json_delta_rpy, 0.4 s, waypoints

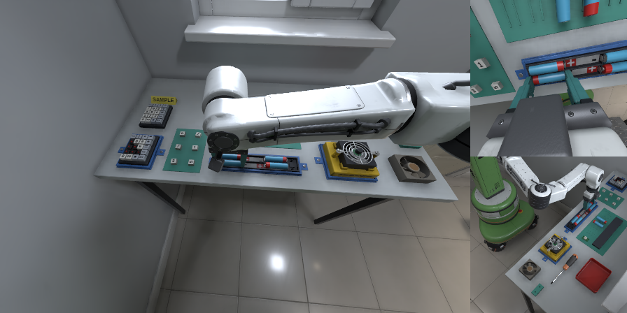R 732 272 28, 0 0 -100, 14 -99 0, 65. Base. Camera 509 209 429, 51 11 -85, 21 -98 0

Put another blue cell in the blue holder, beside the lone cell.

{"arm": {"position": {"x": 0.1, "y": 0.0, "z": -0.3}, "rotation": {"roll": -0.1, "pitch": 0.1, "yaw": 0.0}, "grip": 0.80}, "base": {"forward": -0.1, "left": 0.0, "turn_left": 0.0}}
